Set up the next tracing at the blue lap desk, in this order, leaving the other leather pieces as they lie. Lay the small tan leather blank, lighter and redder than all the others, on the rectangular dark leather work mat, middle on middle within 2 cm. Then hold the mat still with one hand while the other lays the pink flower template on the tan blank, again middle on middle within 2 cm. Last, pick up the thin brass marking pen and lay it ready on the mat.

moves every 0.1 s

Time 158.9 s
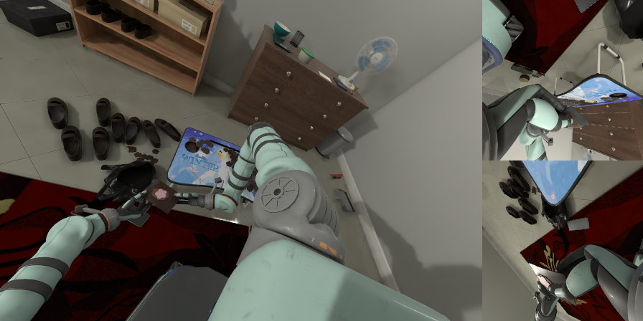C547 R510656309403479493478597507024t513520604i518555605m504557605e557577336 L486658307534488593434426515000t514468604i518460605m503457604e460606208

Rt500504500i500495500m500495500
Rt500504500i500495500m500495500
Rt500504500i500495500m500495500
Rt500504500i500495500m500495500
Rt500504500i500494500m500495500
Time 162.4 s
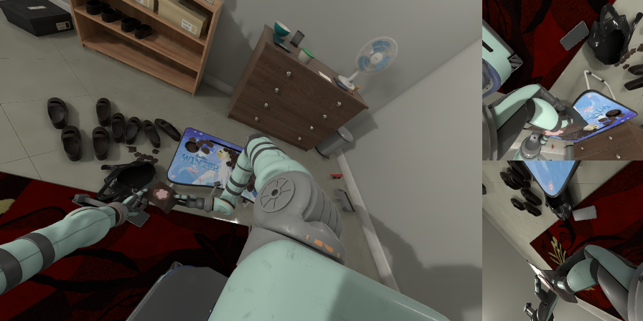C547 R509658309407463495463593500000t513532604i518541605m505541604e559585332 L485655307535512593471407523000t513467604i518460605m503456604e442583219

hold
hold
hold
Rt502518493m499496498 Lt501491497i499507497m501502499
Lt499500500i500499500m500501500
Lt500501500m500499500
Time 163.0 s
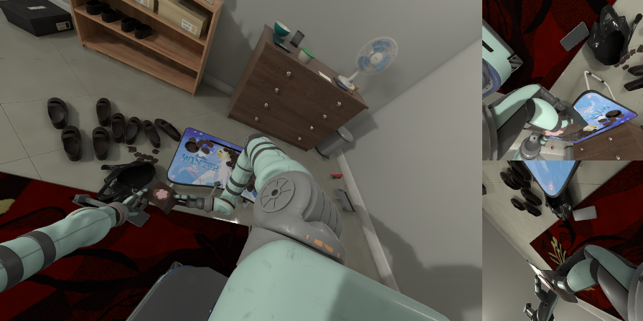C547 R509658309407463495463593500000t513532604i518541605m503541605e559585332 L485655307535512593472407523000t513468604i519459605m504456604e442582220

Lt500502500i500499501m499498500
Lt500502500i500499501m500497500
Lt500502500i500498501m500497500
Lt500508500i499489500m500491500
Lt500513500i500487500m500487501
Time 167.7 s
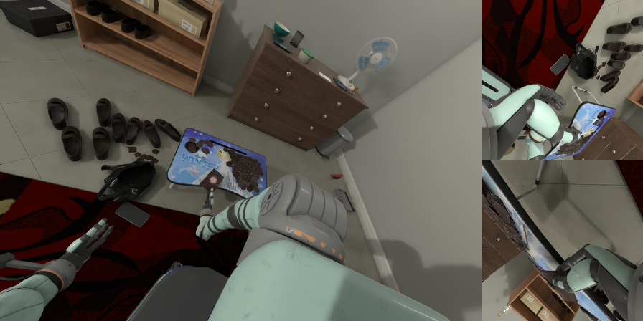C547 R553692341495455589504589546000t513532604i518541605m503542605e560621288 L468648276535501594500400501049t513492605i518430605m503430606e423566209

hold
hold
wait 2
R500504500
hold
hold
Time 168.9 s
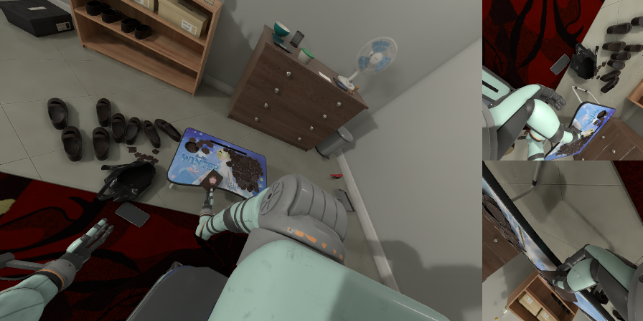C547 R553694341496456590502590544000t513532604i518541605m503542605e557622286 L468648276535501594500400501049t513492605i518430605m503430606e423566209

R500509499498499501500
R500509501496500501500
R500508501495500500500
R501506502494500500500
R501505502492500500500
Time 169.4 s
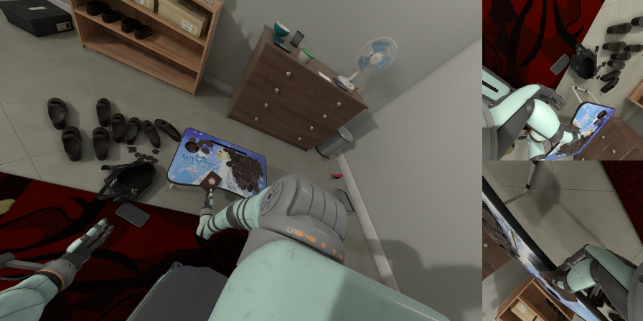C547 R553697342495465593502593536000t513532604i518541605m503542605e560621288 L468648276535501594500400501049t513492605i518430605m503430606e423566209

R501503502490499500500e523485531
R500502502488499501500
R501501501488500501500
R501500502489500500500
R500500502489499500500
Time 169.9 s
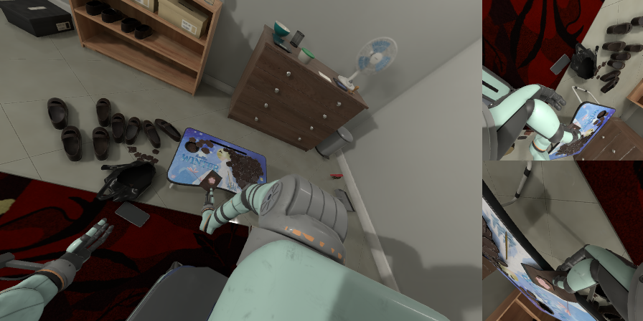C547 R553698343495486599501599514000t513532604i518541605m503542605e569613302 L468648276535501594500400501049t513492605i518430605m503430606e423566209

R500500501490499500500
R501500501491500500500
R500500501493500501500
R500500500495500501500
R501501500497500500500t502518492m501494497
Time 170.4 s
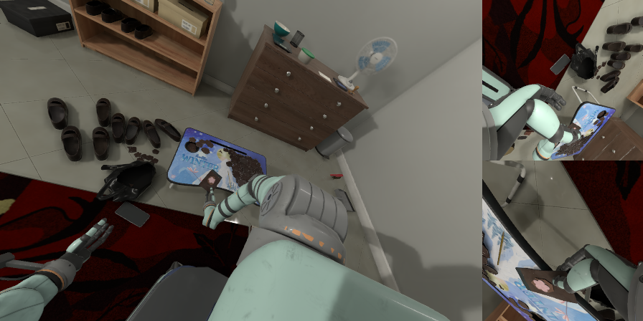C547 R553698343495500600500600500000t513532604i518541605m503542605e573607309 L468648276535501594500400501049t513492605i518430605m503430606e423566209

R500501500499500500500
hold
hold
hold
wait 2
R500500500
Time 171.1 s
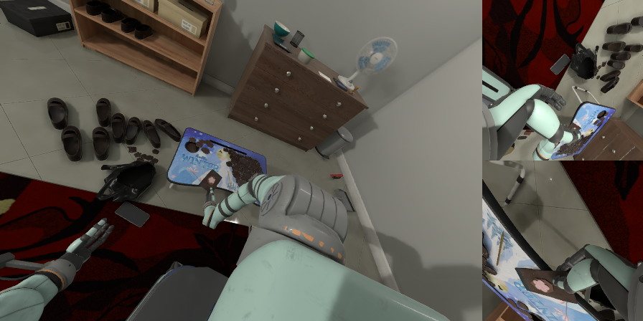C547 R553698343495500600500600500000t513532604i518541605m503542605e573607309 L468648276535501594500400501049t513492605i518430605m503430606e423566209

hold
hold
hold
Rt501509497i499493498m500497499
Rt500499500i500499500m500499500
Ri500501500m500501500
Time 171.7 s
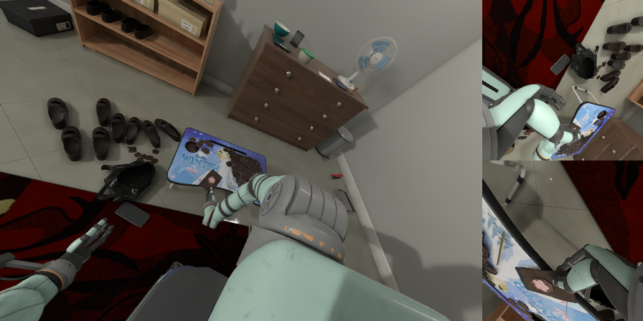C547 R553697343495500600500600500000t513531604i519541605m503542605e573606310 L468648276535501594500400501049t513492605i518430605m503430606e423566209

Rt500499500i500502500m500502500
Rt500499500i500502500m500503500
Rt500498500i500503500m500503500
Rt500491500i500514500m500511500
Rt500486500i500518500m500512499
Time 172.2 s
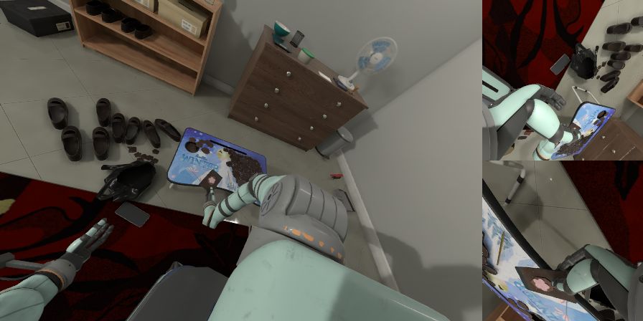C547 R553697343495500600500600500006t513528604i519546605m503547605e573606310 L468648276535501594500400501049t513492605i518430605m503430606e423566209

Rt500482500i499519500m500516500
Rt500481500i499519500m500516500
Rt500483500i499517500m500519501
Rt500489500m500515500
Rt500496500
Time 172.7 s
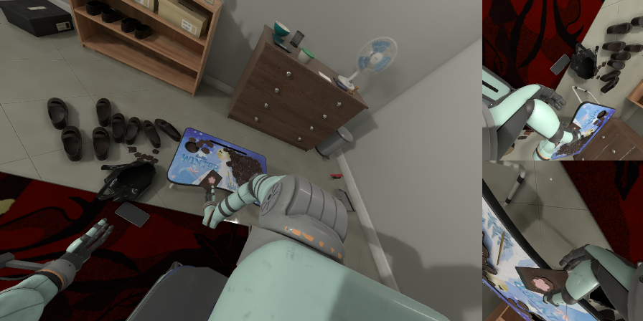C547 R553697343495500600500600500056t512504605i518574606m503572606e573606310 L468648276535501594500400501049t513492605i518430605m503430606e423566209

hold
hold
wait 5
R501501497
R501501492
R501501485
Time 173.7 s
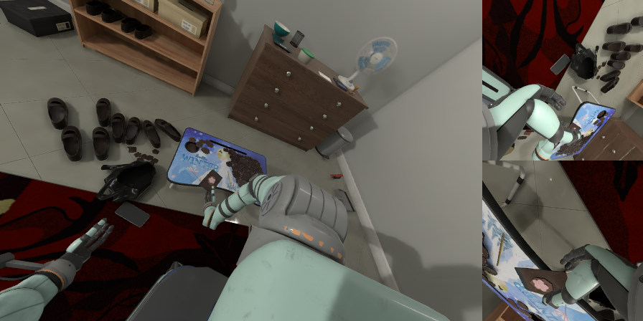C547 R553697341495500600500600500060t512503605i518576605m503576605e573607309 L468648276535501594500400501049t513492605i518430605m503430606e423566209

R501501479
R501498477499498499500
R502494478497495495500
R503491483494493492500
R502491490493491490500
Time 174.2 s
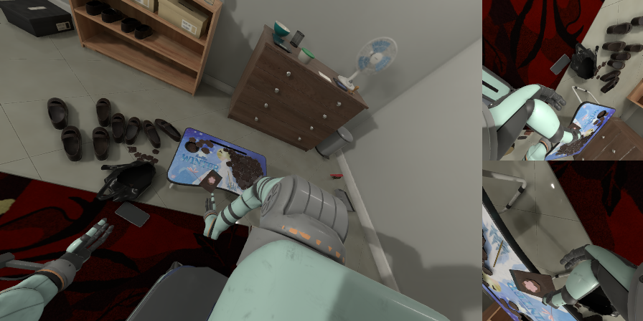C547 R554695330489506599507600494060t512503605i518576605m503576605e578605309 L468648276535501594500400501049t513492605i518430605m503430606e423566209

R501491496492489489500e502481522
R501491499492489489500
R501491501492489489500
R501491501492489489500
R501491502492489489500
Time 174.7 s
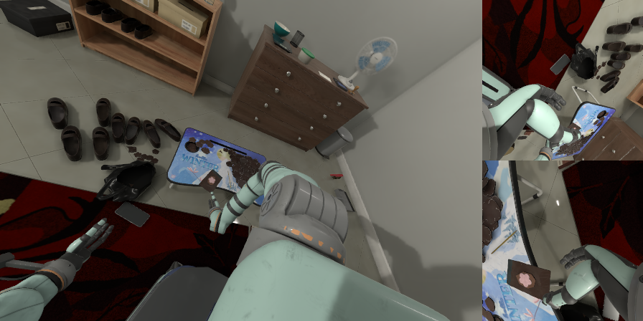C547 R554690329472526592530594483060t512503605i518576605m503576605e578595319 L468648276535501594500400501049t513492605i518430605m503430606e423566209

R501491504492489488500
R500491505492489488500
R500492505492489489500
R500493505492489489500
R499493506492489489500
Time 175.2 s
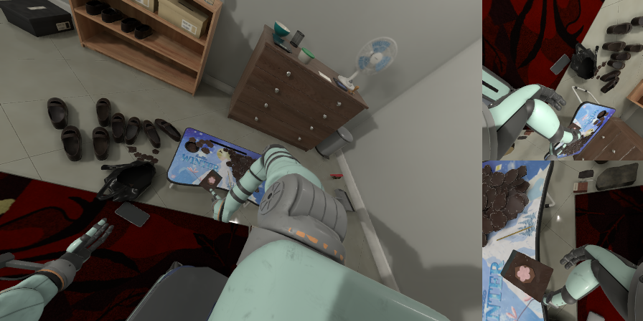C547 R554686331461547579554581478060t512503605i518576605m503576605e575585328 L468648276535501594500400501049t513492605i518430605m503430606e423566209

R499493507491489489500
R499493508491489489500
R499494508492490488500
R499495508492489488500
R498496509492489489500
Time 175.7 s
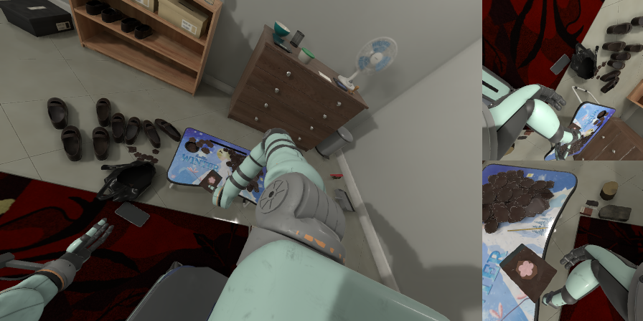C547 R553683335459568561575563479060t512503605i518576605m503576605e570575334 L468648276535501594500400501049t513492605i518430605m503430606e423566209

R498496510492489489500
R497496509492489489500
R497497509492489488500
R498498509491489488500
R497498510491489489500
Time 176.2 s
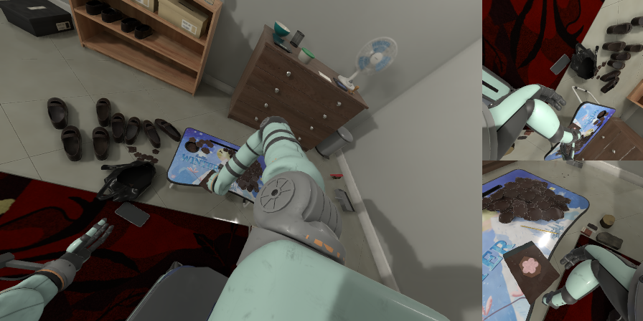C547 R552681339465585541590543488060t512503605i518576605m503576605e564569338 L468648276535501594500400501049t513492605i518430605m503430606e423566209

R496498510492489489500
R496499509492489488500
R497500509492489488500
R497500509492488488500
R495501509492488488500e483498503
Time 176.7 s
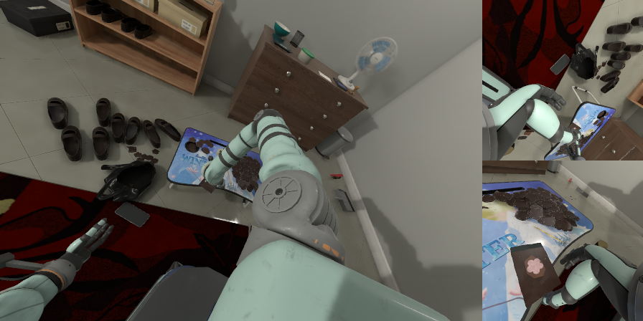C547 R550681344479596520598521503060t512503605i518576605m503576605e557567340 L468648276535501594500400501049t513492605i518430605m503430606e423566209

R495502509491489489500
R495502510492489489500
R494503510492489488500
R494504509493491490500
R493504508496493494500
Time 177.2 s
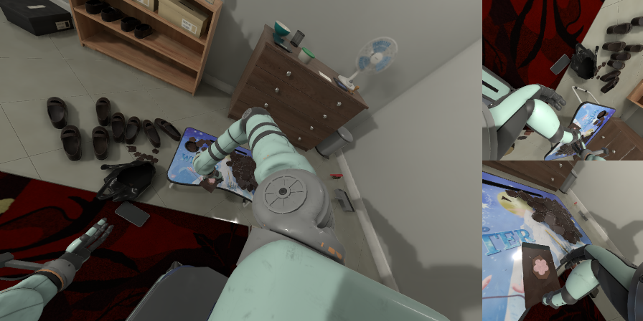C547 R545678350497600502598503520060t512503605i518576605m503576605e546567341 L465644278535501594500400501049t513492605i518430605m503430606e419562211

R495503506498496496500
hold
R500501500
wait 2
Rt500499500i500501500m500499500
Rt500496500i499504500m500490499
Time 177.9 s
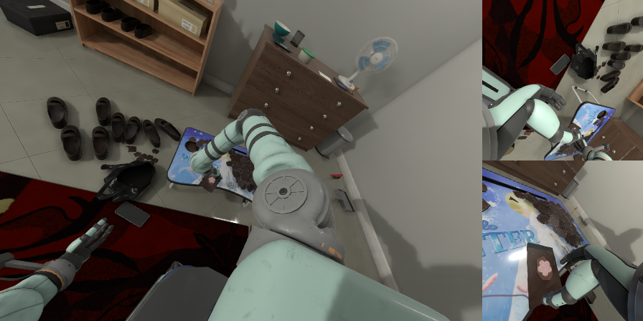C547 R544679352501600500597500523060t512503605i518576605m503576605e544568340 L465644278535501594500400501049t513492605i518430605m503430606e419562211

Rt500492500i497509500m501473486
Rt500489499i496511499m502463467
Rt500490498i496509498m502472461
Rm501486471
hold
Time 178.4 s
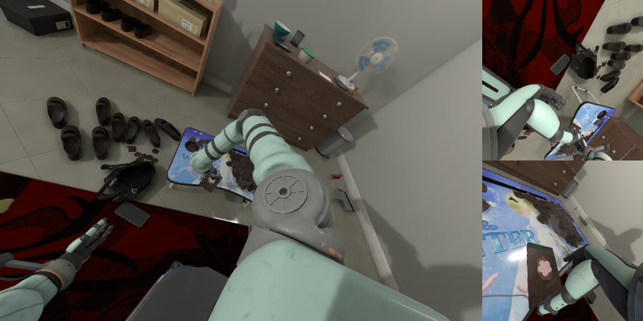C547 R544679352501600500597500523058t512491603i513587605m505537567e544568340 L465644278535501594500400501049t513492605i518430605m503430606e419562211

Rm500499495
Rt500499500
hold
hold
hold
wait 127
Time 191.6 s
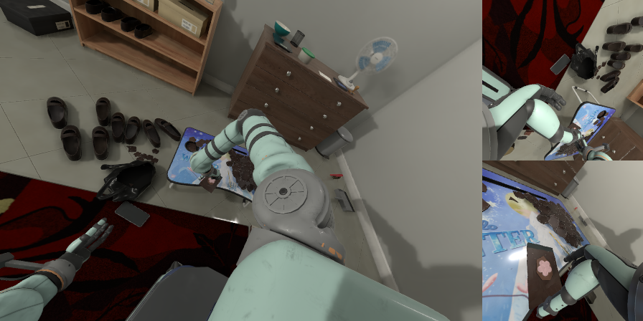C547 R544679352500600500597500523060t512490603i513588604m505536563e544568340 L465644278535501594500400501049t513492605i518430605m503430606e419562211

R498502503501495501500t500503501i500499500
R497504506502490502500t501510499i500493500
R498505506502487502500t500514495i500488494
R498505505503486502500t500515489i500489491
R498506504503485502500t500512488i500489487
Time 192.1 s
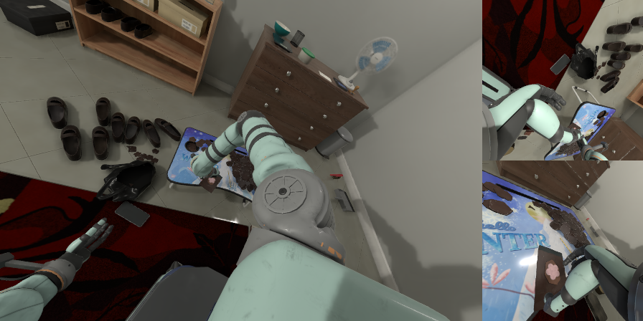C547 R542681355497600503590501543037t513505597i513574599m505536563e544570340 L465644278535501594500400501049t513492605i518430605m503430606e419562211

R498506504503485503500t500506496i500496497
R499506504503485503500t500505499i500495499m500500498
R499507503503485502500t500502498i500499497m501500500
R499508503503485502500t500501500i500499499m501500500
R499508503503485503500t500505500i501495499m500500498
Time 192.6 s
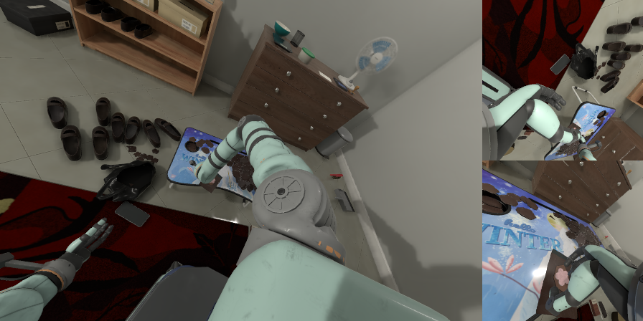C547 R541685357492599507574502567029t513511593i513569594m506536562e546572339 L465644278535501594500400501049t513492605i518430605m503430606e419562211

R500508502503485503500t500498499i500501498m499500500
R500508501503485502500t500500499i500500499
R500508500503485502500t500503498i500497499m500500499
R501509500503486503500t500510497i501490497m500500497
R500510500502491502500t500498499i500502500m500500501
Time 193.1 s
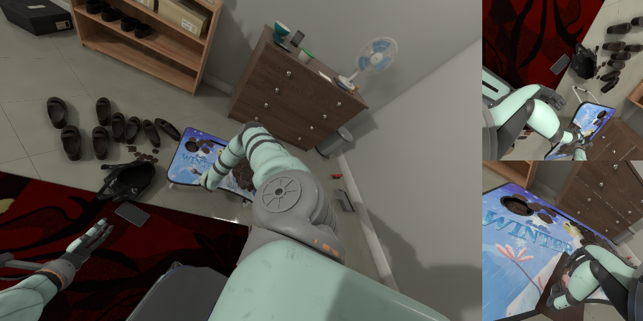C547 R541690357485599508553501585020t513517591i514562592m505536560e548576337 L465644278535501594500400501049t513492605i518430605m503430606e419562211

R500510500501496501500t500497499i500503499
R500508501t500494500i499506500
R501507500
R501506500
R500505500
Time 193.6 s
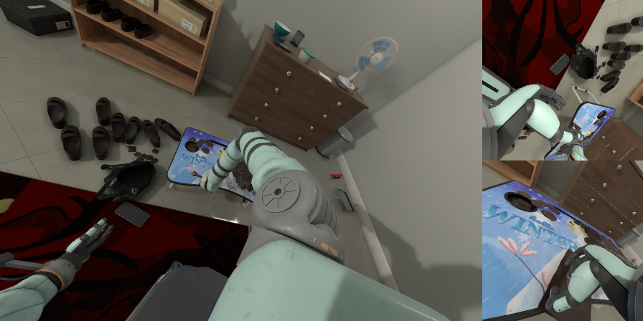C547 R541693358485598508551501586028t513511591i513567591m505536562e548580335 L465644278535501594500400501049t513492605i518430605m503430606e419562211

hold
hold
R500503499t499500500
R500504500
R500505500
hold
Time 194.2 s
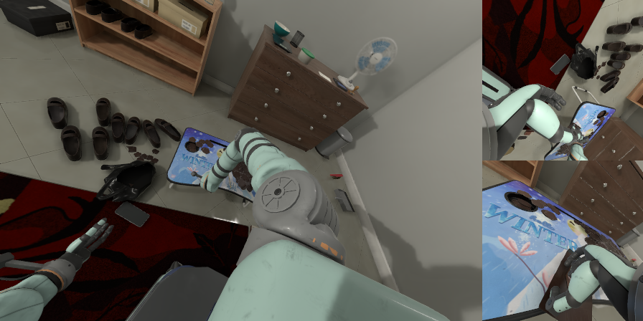C547 R544697357485598508551501586028t513511591i513567591m505536562e550585334 L469648276535501594500400500049t513492605i518430605m503430606e423566209

hold
R501504502500500500500
R503504505500499500500
R504504509500498500500
R505504512500497500500i500501501
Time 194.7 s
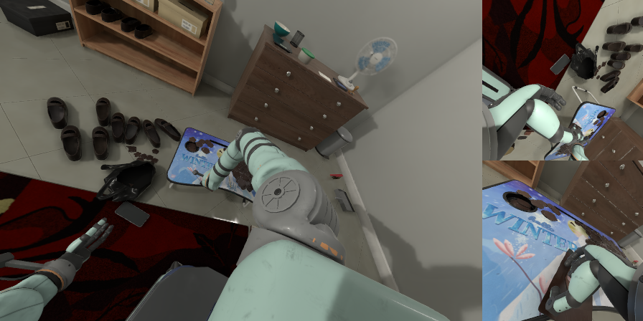C547 R542694361484598507549502587028t513511591i513567591m505536562e548581335 L465644278535501594500400500049t513492605i518430605m503430606e419563211

R506504514500496500500
R507504515501495500500
R507504515501496500500
R507504513500497500500
R505505510500497500500i500502501
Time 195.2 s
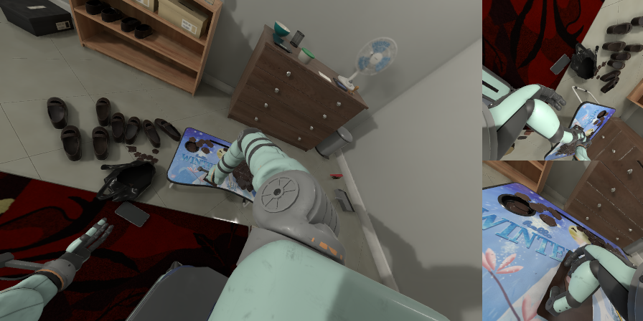C547 R549697367484598506542502591028t513511591i513566591m505536562e553584334 L469647276535501594500400500049t513492605i518430605m503430606e423566209

R504505507t499500499
R502504504i499503501
hold
hold
hold
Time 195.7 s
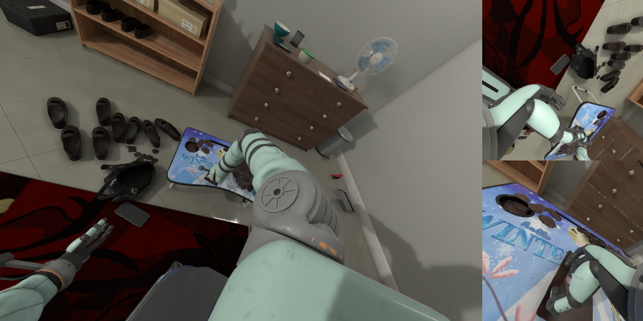C547 R546694370484599506542501591028t513512590i513567591m505536562e550581335 L465644278535501594500400500049t513492605i518430605m503430606e419562211

Ri499503501
R501504500
R501504501500498500500
R502504503500496500500t499499500i499503502
R503504504500495500500
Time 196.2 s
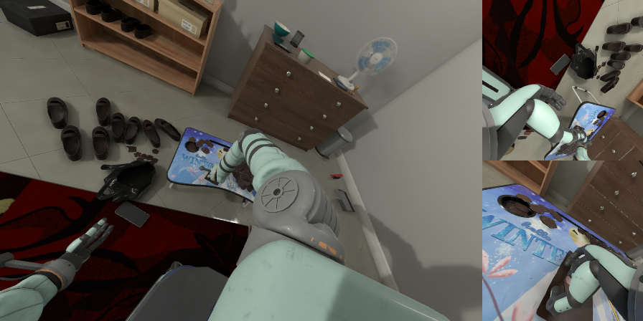C547 R550697369484599505538501593028t513511590i513567591m505536562e553584334 L469647276535501594500400500049t513492605i518430605m503430606e423566209

R503504505500494500500t500499500i499504502
R503505505500493500500t500499500
R503505504500494501500
R503505503500496501500
R502505503500497500500
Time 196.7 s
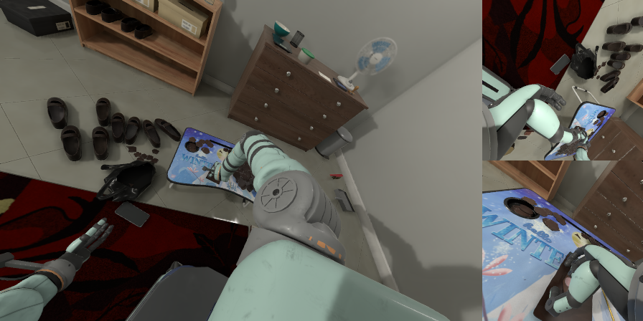C547 R551697372483598504528501596029t514510591i513567591m505536562e555585333 L469647276535501594500400500049t513492605i518430605m503430606e423566209

hold
Rt499500500
hold
hold
R500500500t498501500
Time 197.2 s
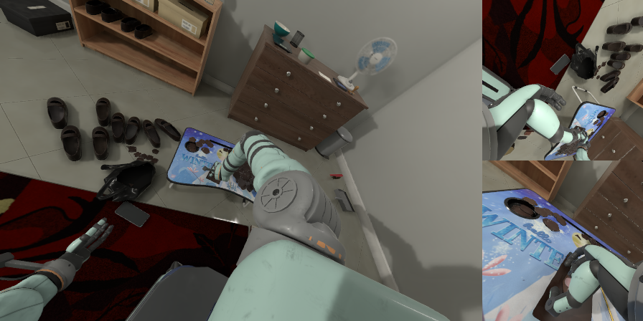C547 R551697372483599504527501596029t513510591i513568592m505536562e555585333 L469647276535501594500400500049t513492605i518430605m503430606e423566209

R500494500i499505501
R501485500t500501500
R501477499i500498499
R503472498t501500500i501496499
R505471497
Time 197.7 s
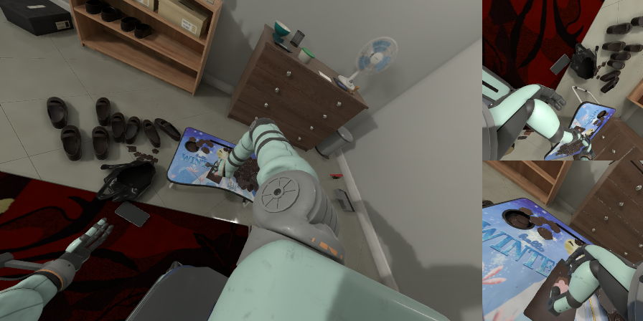C547 R549682372483598504528501596029t513511591i513569592m505536562e555571339 L465644278535501594500400501049t513492605i518430605m503430606e419562211

R506476496
R505483497
R503491498
hold
hold
hold
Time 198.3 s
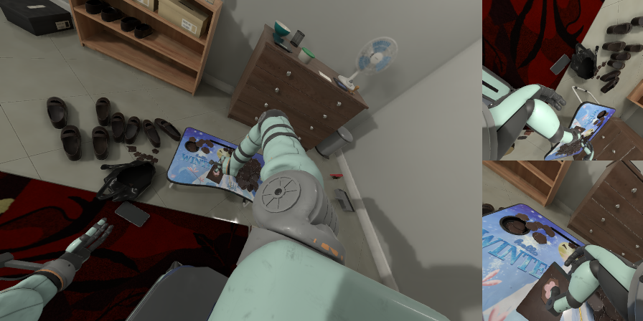C547 R550676371483598504528501596028t513511591i513568592m505536562e558562341 L465644278535501594500400501049t513492605i518430605m503430606e419562211

R500501499499500501500
R496502498498501503500
R490504495496502508500e497497501
R484505490492503512500e497497501
R479506485487504515500e499496501
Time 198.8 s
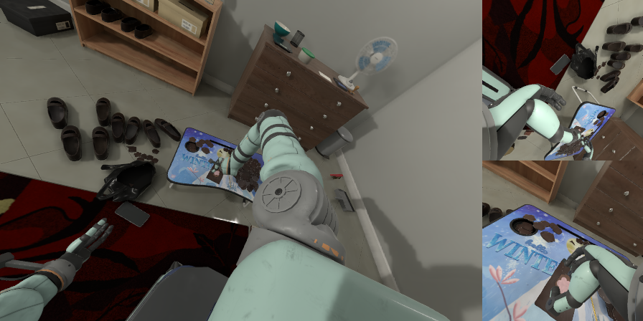C547 R547681366469595495530515594028t513511591i513568592m505536562e561566339 L468648276535501594500400501049t513492605i518430605m503430606e423566209

R478507480482506517500e500497501
R480508475478509516500e500497501
R485507471475511511500e500497501
R493507469472513505500e500496501
R504507470472515497500e500497500
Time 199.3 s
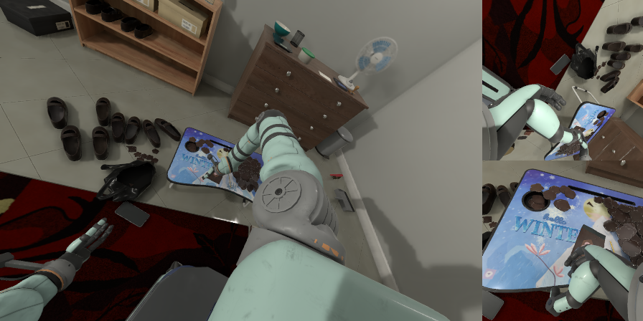C547 R536681352447577465541559569028t513511591i513568592m505536562e557563341 L465644278535501594500400501049t513492605i518430605m503430606e419562211

R516507474475516488500e498497501
R526505481481517481500e499497501
R534504490488518475500e499498501
R539501503497518471500e499497501
R540498512505517471500e499498501
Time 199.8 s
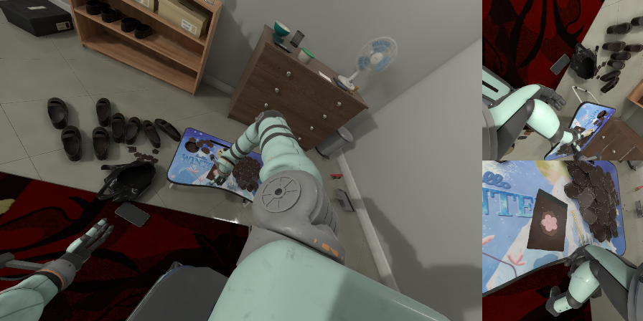C547 R556686345467587462582546535028t513511591i513568592m505536562e560567339 L468648276535501594500400501049t513492605i518430605m503430606e423566209

R538494520512515473500e498497501
R533491525517513476500e498497501
R526489526518510480500e499498501
R519490524517508485500e499498501
R513492518514505490500e500497500
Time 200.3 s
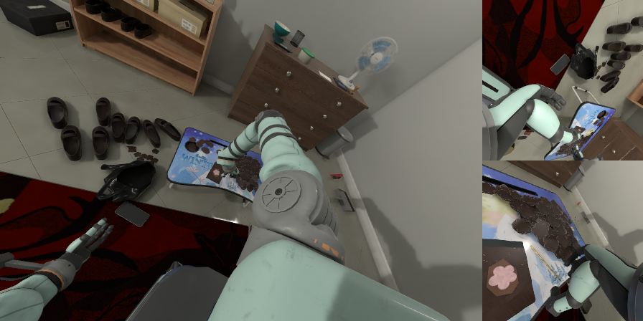C547 R569678360497600494598504522028t513511591i513568592m505536562e556564341 L465644278535501594500400501049t513492605i518430605m503430606e419562211

R507495511509503495500
R503498504505501498500
hold
R500500500500500500500
hold
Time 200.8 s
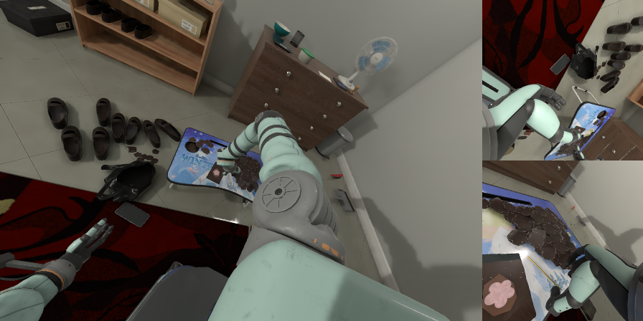C547 R573680361500600500598500521028t513511591i513568592m505536562e559568339 L468648276535501594500400501049t513492605i518430605m503430606e423566209

R500501499t500501500i500498500
R504508500t501508500i501493500
R509516501t501512500i501488500
R511521501t500503499i500498499
R511522501500501500500t500496500i500499500
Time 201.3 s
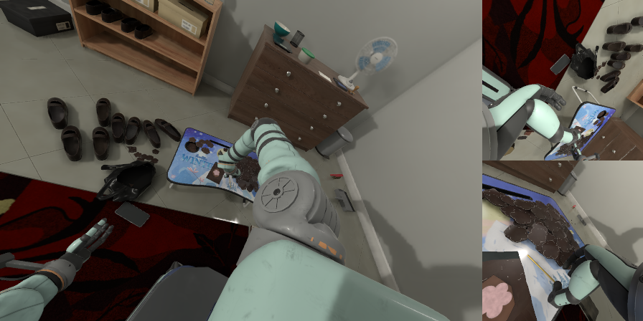C547 R577687361500600500598500520017t513519590i514560591m505536562e559574338 L468648276535501594500400501049t513492605i518430605m503430606e423566209

R508521501t500499500i500497500
R505519501t501506500
R503517500t501503500
R502514500t501504500
R501511500t500502500i500499500
